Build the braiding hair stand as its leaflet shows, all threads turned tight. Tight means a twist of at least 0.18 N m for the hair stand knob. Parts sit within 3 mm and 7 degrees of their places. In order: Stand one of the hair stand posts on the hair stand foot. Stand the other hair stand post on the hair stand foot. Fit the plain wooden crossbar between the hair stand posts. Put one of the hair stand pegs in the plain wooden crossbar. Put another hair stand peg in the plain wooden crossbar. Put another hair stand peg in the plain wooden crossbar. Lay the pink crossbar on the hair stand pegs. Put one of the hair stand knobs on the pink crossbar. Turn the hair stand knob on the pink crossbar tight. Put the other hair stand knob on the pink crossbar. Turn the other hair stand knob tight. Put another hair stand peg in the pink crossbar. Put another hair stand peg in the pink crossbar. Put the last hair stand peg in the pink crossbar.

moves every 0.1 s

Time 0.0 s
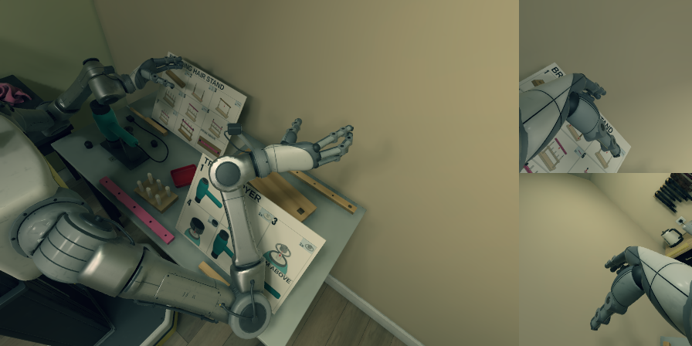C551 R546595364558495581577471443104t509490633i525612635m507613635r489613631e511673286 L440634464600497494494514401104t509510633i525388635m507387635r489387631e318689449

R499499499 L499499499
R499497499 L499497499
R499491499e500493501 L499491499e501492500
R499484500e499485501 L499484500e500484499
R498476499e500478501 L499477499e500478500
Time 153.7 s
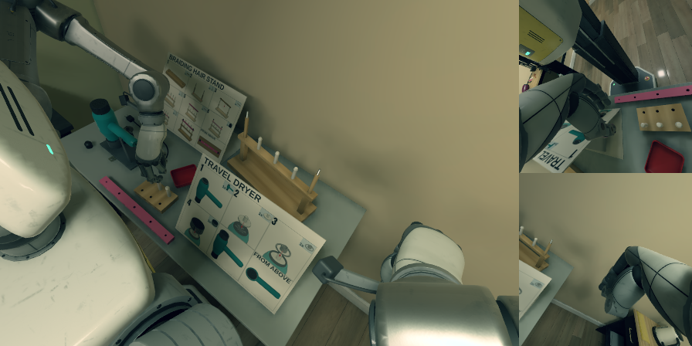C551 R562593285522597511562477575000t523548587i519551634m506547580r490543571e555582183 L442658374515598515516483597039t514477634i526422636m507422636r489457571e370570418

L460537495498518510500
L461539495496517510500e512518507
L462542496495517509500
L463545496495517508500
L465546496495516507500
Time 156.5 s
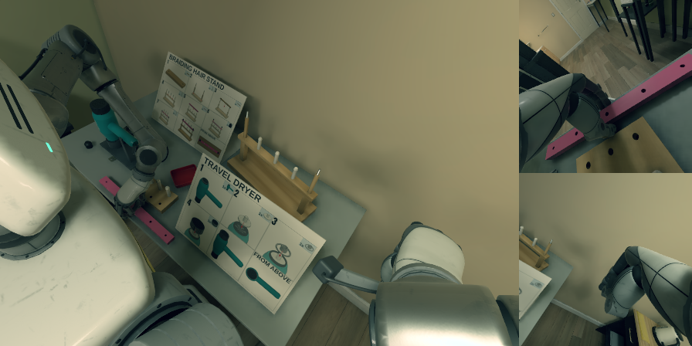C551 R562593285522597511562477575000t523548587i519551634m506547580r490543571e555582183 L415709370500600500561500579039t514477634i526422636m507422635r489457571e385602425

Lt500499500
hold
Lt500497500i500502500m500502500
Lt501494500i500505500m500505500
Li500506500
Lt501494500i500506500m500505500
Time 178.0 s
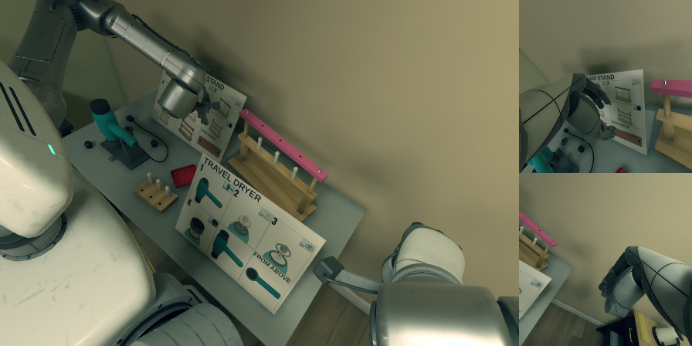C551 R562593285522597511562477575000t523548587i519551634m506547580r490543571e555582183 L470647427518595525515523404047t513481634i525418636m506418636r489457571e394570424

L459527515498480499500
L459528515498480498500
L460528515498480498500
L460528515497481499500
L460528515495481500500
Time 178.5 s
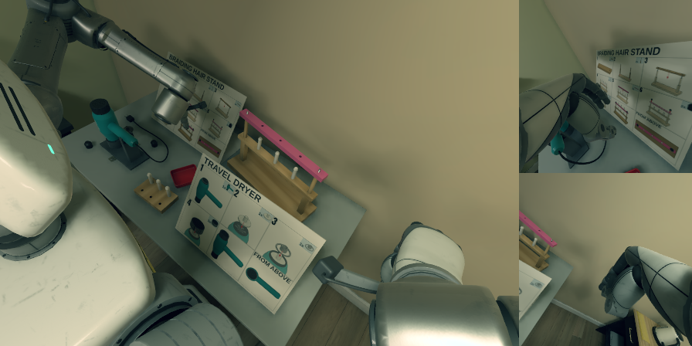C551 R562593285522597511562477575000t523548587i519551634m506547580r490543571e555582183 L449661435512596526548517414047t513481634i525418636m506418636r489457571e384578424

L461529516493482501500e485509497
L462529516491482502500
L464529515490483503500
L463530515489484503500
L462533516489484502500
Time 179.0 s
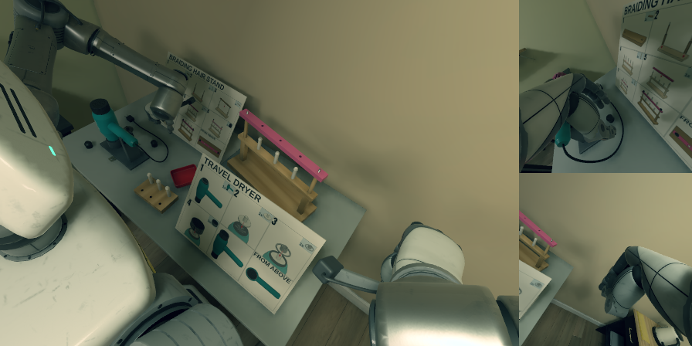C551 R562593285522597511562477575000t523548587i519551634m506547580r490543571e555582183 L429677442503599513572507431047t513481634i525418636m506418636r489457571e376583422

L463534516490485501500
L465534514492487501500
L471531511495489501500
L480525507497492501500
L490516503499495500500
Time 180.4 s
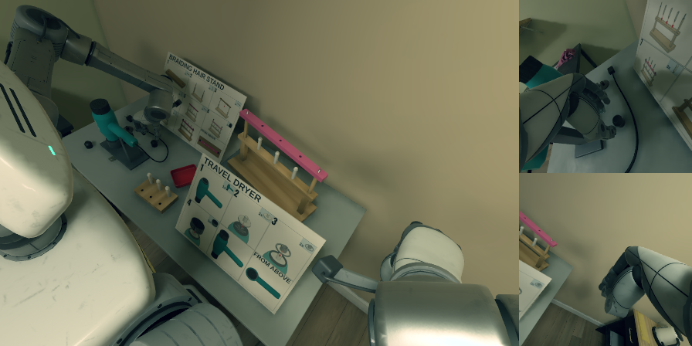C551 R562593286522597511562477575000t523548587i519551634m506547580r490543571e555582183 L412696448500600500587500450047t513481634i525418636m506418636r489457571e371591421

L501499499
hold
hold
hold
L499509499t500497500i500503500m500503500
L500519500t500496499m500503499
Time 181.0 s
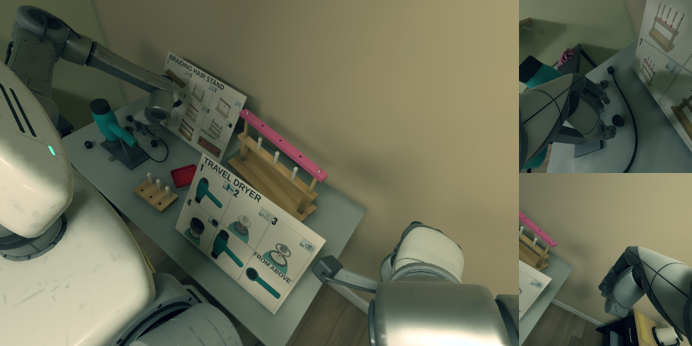C551 R562593285522597511562477575000t523548587i519551634m506547580r490543571e555582183 L413698448500600500587500450046t514480634i525418636m506419636r489457571e372592421

L500522500t500499500i500502500m500501500
L501518500t500499500i500502500m500501500
L499515499t500494499i500504499m500504499r500500498
L499512498t500500501i500501500m500501500r499500500
L499507499i500499500m500499500r500500501
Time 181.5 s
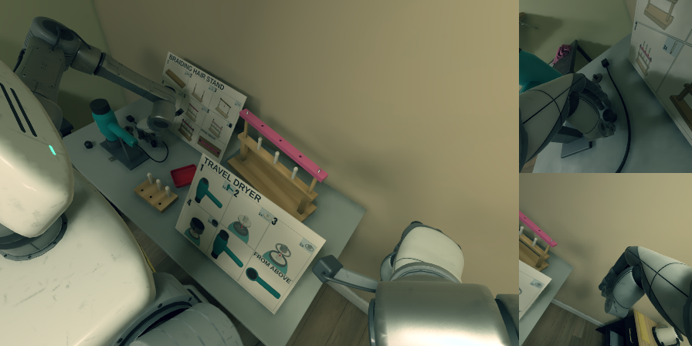C551 R562593286522597511562477575000t523548587i519551634m506547580r490543571e555582183 L413707448500600500587500450036t514475633i525423635m506423635r489457570e375598423

Lt499503501r500500501
hold
hold
Lt501495500i500504500m500503500
Lt501494500i500505500m500505500
Lt501494500i500505500
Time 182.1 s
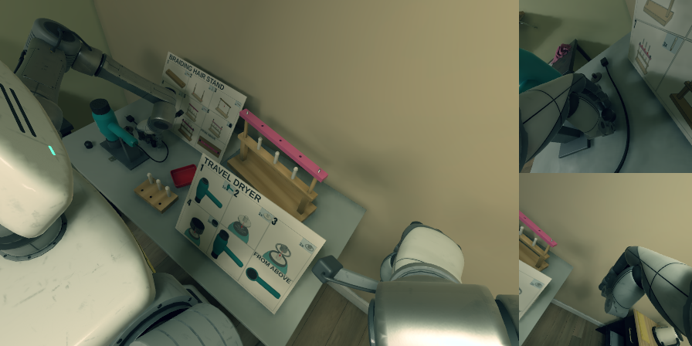C551 R562593286522597511562477575000t523548587i519551634m506547580r490543571e555582183 L413708448500600500587500450033t515473634i525425635m506424635r489457571e375598423

Lt501495500i500505500m500505500
Lt501495500i500505500m500504500
Lt501495500i500505500m500504500
Lt501496500i500505500m500505500
Lt500498500i500503500
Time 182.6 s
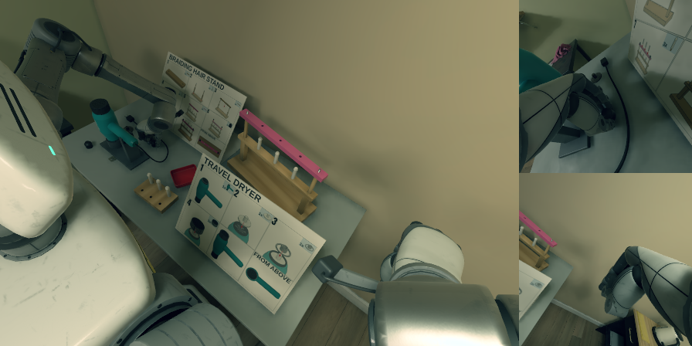C551 R562593286522597511562477575000t523548587i519551634m506547580r490543571e555582183 L413708448500600500587500450021t515468635i526431636m506431635r489457571e375598423

Lt500500499i500500499m500505500
Lt501494498i500503499m500501499
Lt501487496i499506498m500503498r500500497
Lt502482495i499508498m500505497
L500495499t501487497i499507498m500505498r500500497
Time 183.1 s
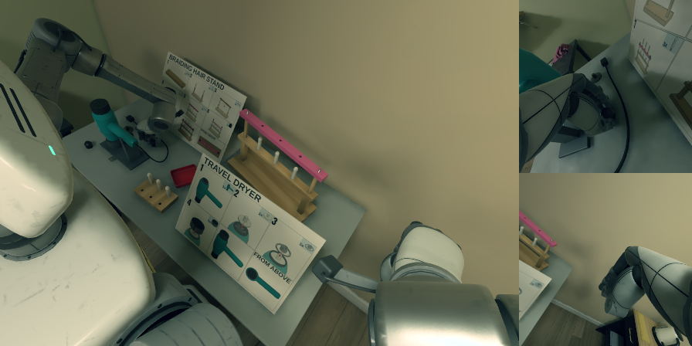C551 R562593286522597511562477575000t523548587i519551634m506547580r490543571e555582183 L413708448500600500587500450018t516466634i526432635m506431635r489456569e375598423

L500486499t501488497r500500497
L501477499t501488497i499508498r500500497
L504470498502499500500t501487497r500500497e498481499
L512464496505498499500t501487497r500499497e502480500
L521459494508497498500t501485496i498509498m500506498r500499497e506483501
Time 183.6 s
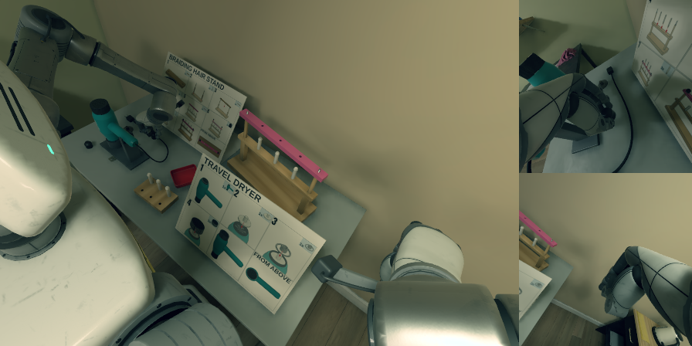C551 R562593286522597511562477575000t523548587i519551634m506547580r490543571e555582183 L416694447501600505588501452018t516466634i526432635m507431635r489456564e374591422

L528457492511497497500t501484495i498510497m500507497r500499497
L533457490514496496500t501484495r500499497
L536459490514496495500t501484495
L538460490512496494500t501483495r500499499
L540461490508496494500t501483495r500499499
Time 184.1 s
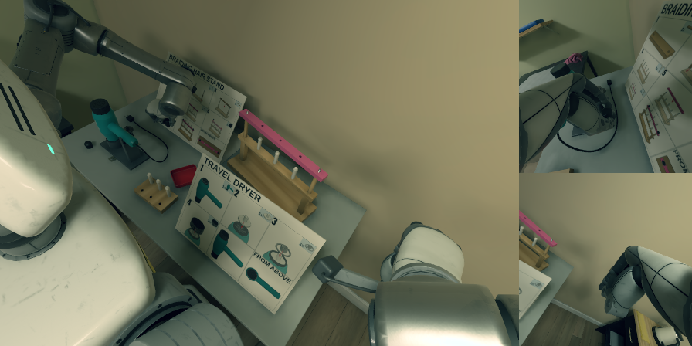C551 R562593286522597511562477575000t523548587i519551634m506547580r489543571e555582183 L435672444508596527591504459018t516466634i526432636m507432635r489454561e380584423

L541462491504496495500t501483495
L542464491501495495500t501483495
L542465491499495495500t501483495e530488503
L543465491498496495500t501483495e534481501
L544466491498496495500t501483495e539473498
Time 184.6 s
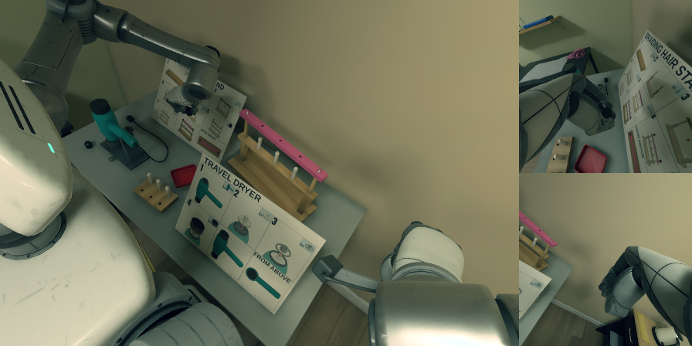C551 R562593286522597511562477575000t523548587i519551634m506547580r490543571e555582183 L457654440514595528594496466018t516466634i526432636m507432635r489454560e395578425

L544467491498496496500t501483495e540473496
L545468491496496497500t501483495e541472493
L546469492493497499500t501483495e545473490
L547470492490497502500t501483495m500506498e550472486
L548472492488496505500t501483495e556475482
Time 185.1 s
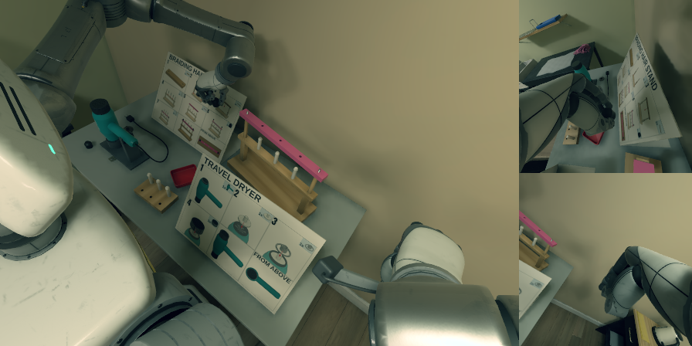C551 R562593285522597511562477575000t523548587i519551634m506547580r490543571e555582183 L482638436513598518596492474018t516466634i526432636m507432635r489454560e418563422

L549474493487496508500t501484495e563478476
L549481493488497508500t501484495e566485472
L547489492490498507500t501484495e563497472
L537499493494498504500t501484495e549510480
L522508496497499502500t501484495e530515489
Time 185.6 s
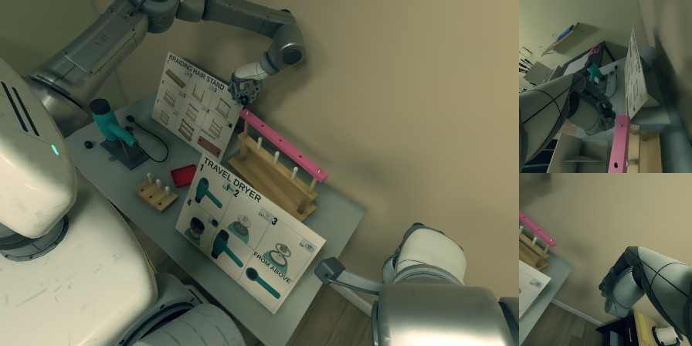C551 R563593285522597511563477575000t523548587i519551634m506547580r490543571e555582183 L505632432500600500598500480018t516466634i526432636m507432635r489454560e448558410

L508512499t501484495
L500508500500500500500t501484495
Lt502484495
Lt502484495
L499499500500500499500t502484495
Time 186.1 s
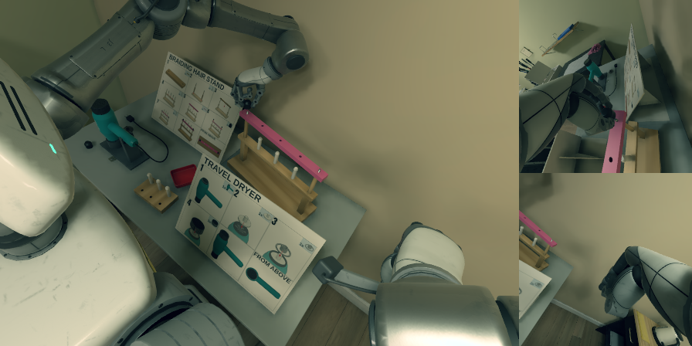C551 R562593285522597511562477575000t523548587i519551634m506547580r490543571e555582183 L506635432500600500598500480018t516466634i526432636m507432635r489454560e452561409

Lt502484495
L498500500t502484495
L498502499501500500500t502484495
L500505499502500501500t502484495
L501507498503500502500t502484495
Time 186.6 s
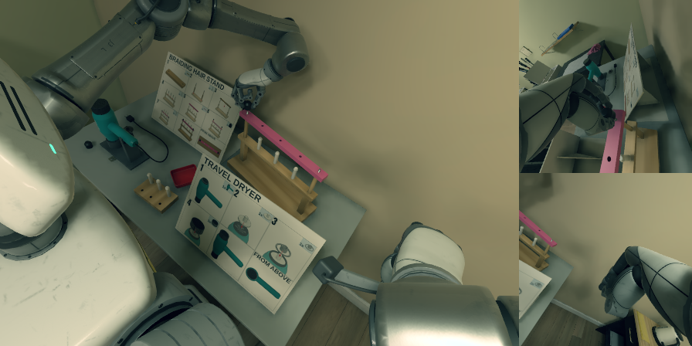C551 R562593285522597511562477575000t523548587i519551634m506547580r490543571e555582183 L506637432499600501598501480018t516466634i526432636m507432635r489454560e453562409

L501507498t502484495
L500505500t502484495
L498503501t502484495
Lt502484495
Lt502484495i498510497
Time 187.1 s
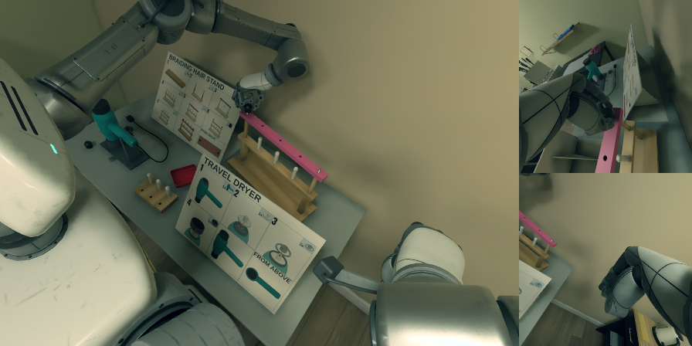C551 R562593285522597511562477575000t523548587i519551634m506547580r490543571e555582183 L507639432498600503598502480018t516466634i526432636m507432635r489454560e454563409

Lt502484495
Lt502484495
Lt502484495
Lt502484495
Lt502484495
L497499500t502484495
Lt502484495
Lt502484495
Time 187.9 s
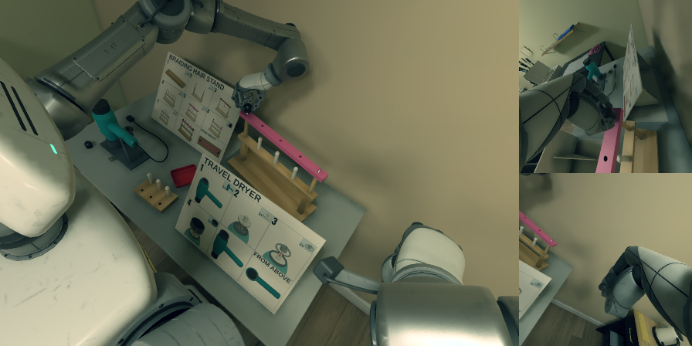C551 R562593285522597511562477575000t523548587i519551634m506547580r490543571e555582183 L507639432498600503598502480018t516466634i526432636m507432635r489454560e454563409

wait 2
L498500500
hold
L498500500
L499501500
L499502500
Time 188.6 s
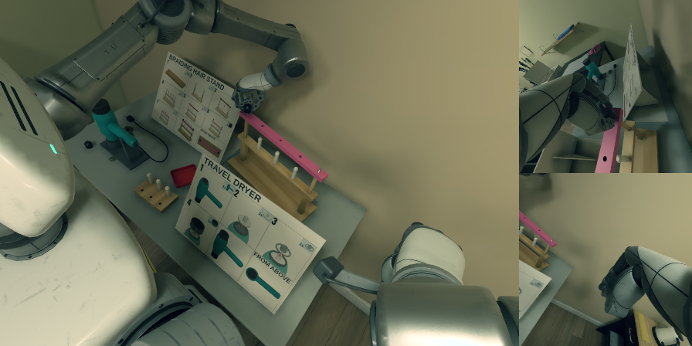C551 R562593285522597511562477575000t523548587i519551634m506547580r490543571e555582183 L507639432498600503598502480018t516466634i526432636m507432635r489454560e454563409

L498502500
L498504500
L498505499
L498504499
hold
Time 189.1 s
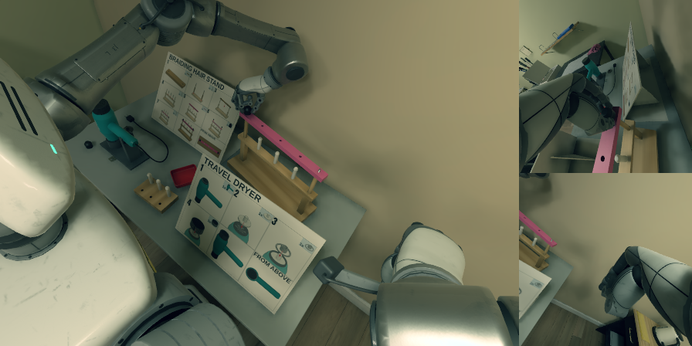C551 R562593285522597511562477575000t523548587i519551634m506547580r490543571e555582183 L507641432498600503598502480018t516466634i526432636m507432635r489454560e454565409

hold
L499501500500508500500
L498501500500517500500
L498501499500528500500
L497500499500536500500
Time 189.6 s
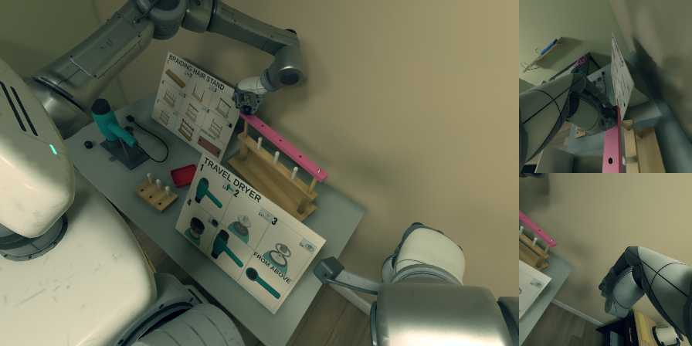C551 R562593285522597511562477575000t523548587i519551634m506547580r490543571e555582183 L507641432499600503588503453018t516466634i526432636m507432635r489454560e452561409

L497500499500544500500
L497501500500548500500
L497500500500550500500e469481507
L497500499500550500500t502484495i498511496
L497501499500550499500
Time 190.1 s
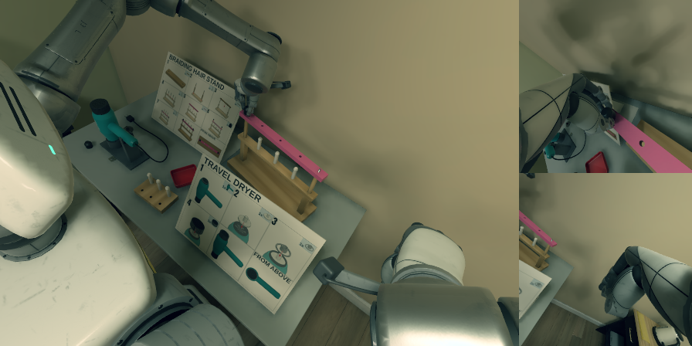C551 R562593285522597511562477575000t523548587i519551634m506547580r490543571e555582183 L506641432501600503522503403018t516466634i526432635m507432635r489454560e437551412

L497501500500549499500
L496500501500549500500e453498512
L496500501499550500500e452503512
L497501501499550499500e452509512
L497501501499549499500t502484495
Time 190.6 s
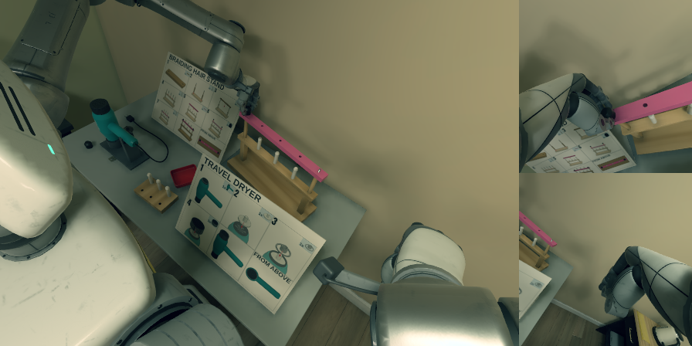C551 R562593285522597511562477575000t523548587i519551634m506547580r490543571e555582183 L506641432503600501439502421018t516466634i526432635m507432635r489454560e413550417

L497501501499546499500
L497501502499541498500
L498501503499531498500
L499500503499521498500t502484496m499505499
L499500501499511499500t502484496
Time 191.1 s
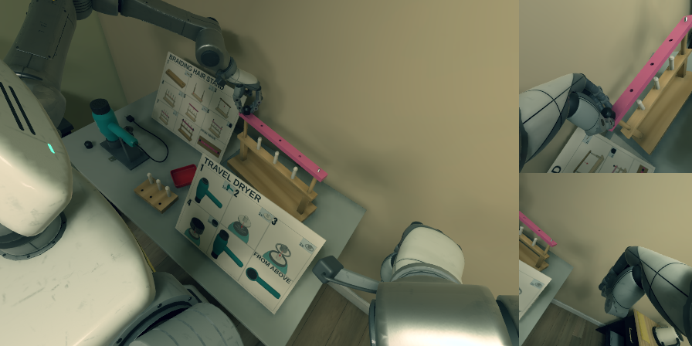C551 R562593286522597511562477575000t523548587i519551634m506547580r490543571e555582183 L505641432503600499406502467018t516466634i526432635m506432635r489454560e399561422

Lt502484495
Lt502484495
Lt502484495
Lt501488497i499508498m500504499
L499501500500499499500t500496499i500503499m500501499
L499501500500497500500t500501500i500499500m500499500
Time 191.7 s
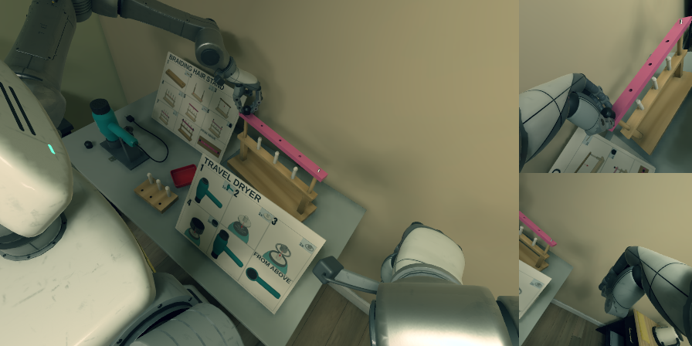C551 R562593285522597511562477575000t523548587i519551634m506547580r490543571e555582183 L505641432504600499405503468018t516466634i526432635m506432635r489454560e398563422

L499500499500493501500
L500500499500487501500t500501500m500499500e515481494
L502499498501477501500t500501500i500499500m500499500
L502498498501468502500t500503500i500497500m500497500
L502497499500458502500t499508500i500493500m500494500r500501503
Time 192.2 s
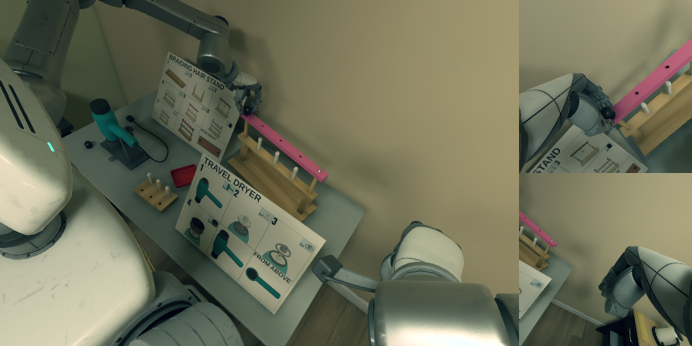C551 R562593286522597511563477575000t523548587i519551634m506547580r490543571e555582183 L506642432502600499420501440023t515469634i526429635m506430635r489454560e407552418

L502497501500450502500t499508500i500492500m500492500r500502506
L501498501501446502500i500495500m501495500r500502508
L500499500501446502500r500502507
L499499499501446501500r500501505e554498483
L499499499501446501500
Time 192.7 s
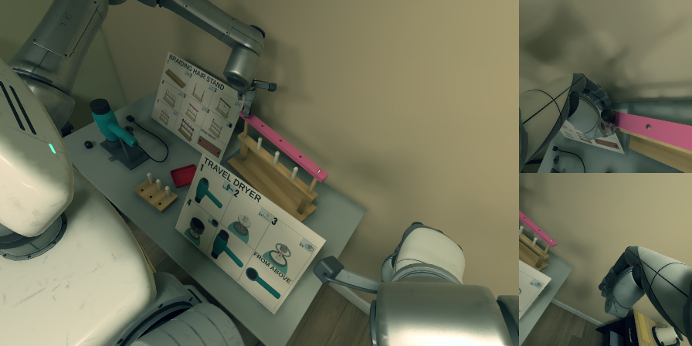C551 R563593285522597511563477575000t523548587i519551634m506547580r490543571e555582183 L506642433502600499500499400038t514476634i526422635m507423635r489457570e430547412

L499498499500446502500r500500502
L498499499499446502500
L498500499499446501500
L498500499500447501500
L498500498500452501500
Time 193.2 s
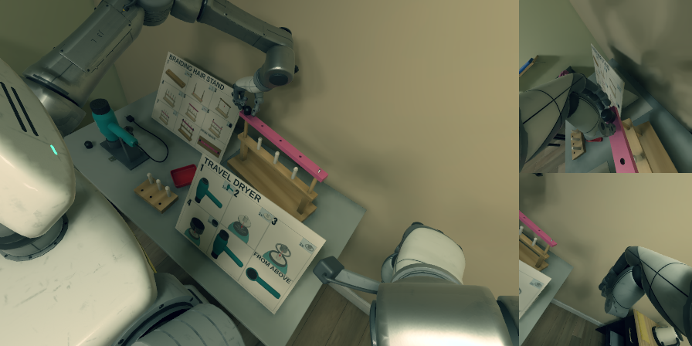C551 R563593285522597511562477575000t523548587i519551634m506547580r490543571e555582183 L506641433501600500582499443038t514477634i526422635m507423635r489457571e449556408

L499500498499459501500
L499500498499470500500e514519499
L498500499499479500500
L498499499499489500500
hold
